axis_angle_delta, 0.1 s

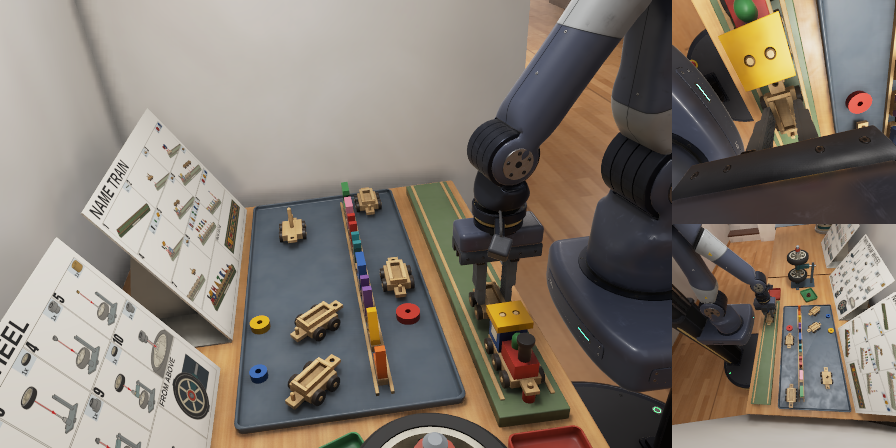R 299 45 74, 1 0 -100, 100 0 1, 27. Base. Camera 518 661 601, -1 -85 -52, -99 7 -10

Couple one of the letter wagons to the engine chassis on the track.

position: -0.1 0.0 -0.1; gripper: 1.7
base: 0.0 0.0 0.0
